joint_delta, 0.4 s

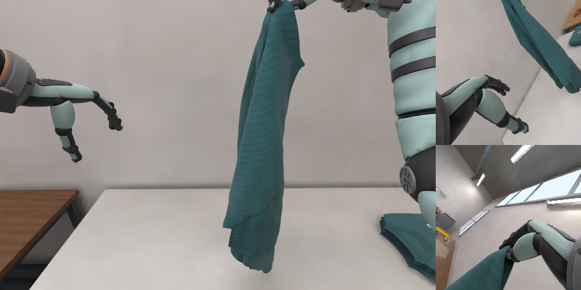R joints 94 34 3 57 123 -90 1, 536 -99 1587, 24 79 -56, 18 53 83, 0, tips 9 33 104, 18 38 104, 3 41 106. L joints 96 87 -48 121 120 -88 68, 409 195 1390, 23 -9 -97, -89 37 -25, 70, tips 13 2 105, 18 -81 106, 3 -81 105. Torso joints 363. Base. Head 0 24. Camera 101 0 1526, 90 0 -43, 0 -100 0

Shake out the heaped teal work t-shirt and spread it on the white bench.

R523466521428557465441500t508530485i497483490m502487492 L409583530537495601392500t500500500i500500500m500500500
